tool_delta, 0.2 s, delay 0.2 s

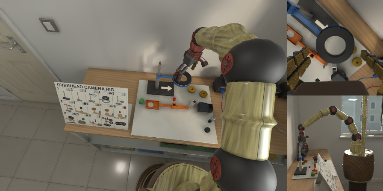R 262 702 574, -3 100 1, 78 2 62, 129. Camera 1728, 0 86 51, 100 0 0

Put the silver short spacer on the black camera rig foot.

R412491504499498504450
